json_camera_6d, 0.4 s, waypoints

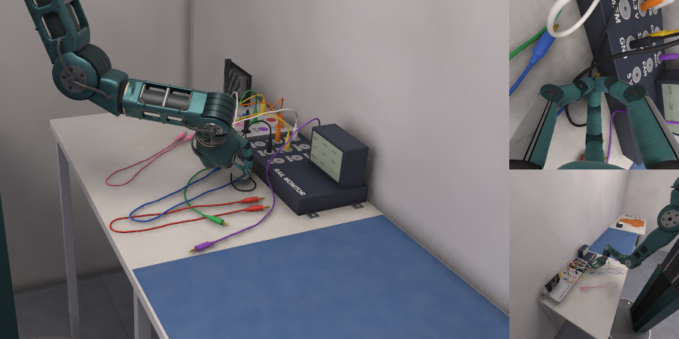R -24 -3 1447, 47 42 78, 87 -10 -48, 1, tips 0 -9 153, 8 4 154, -7 4 154. Base. Camera 677, 6 -89 -45
{"arm": {"position": [-0.024, -0.003, 1.447], "rotation": [0.122, -0.904, 0.411, 0.873, -0.099, -0.478], "gripper": 0.001, "thumb": [0.000, -0.009, 0.153], "index": [0.008, 0.004, 0.154], "middle": [-0.007, 0.004, 0.154]}, "base": [0.000, 0.000, 0.000]}

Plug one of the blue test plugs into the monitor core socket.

{"arm": {"position": [-0.024, 0.000, 1.449], "rotation": [0.122, -0.903, 0.411, 0.873, -0.099, -0.477], "gripper": 0.017, "thumb": [0.000, -0.017, 0.152], "index": [0.015, 0.008, 0.152], "middle": [-0.015, 0.009, 0.152]}, "base": [0.000, 0.000, 0.000]}
